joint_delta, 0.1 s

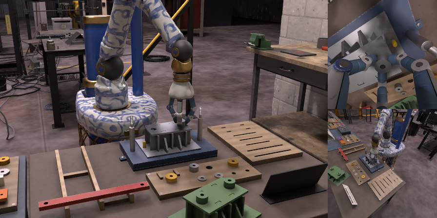R joints -33 15 -4 121 1 44 -3, 391 180 937, 1 0 -100, 86 50 1, 25, tips 0 -19 146, 18 10 146, -18 10 146. Torso joints 520. Base. Camera 1465 -283 1388, -89 33 -33, 35 94 0

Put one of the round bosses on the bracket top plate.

R500497500499500504500501t500499500i501501500m499501500 B500500500
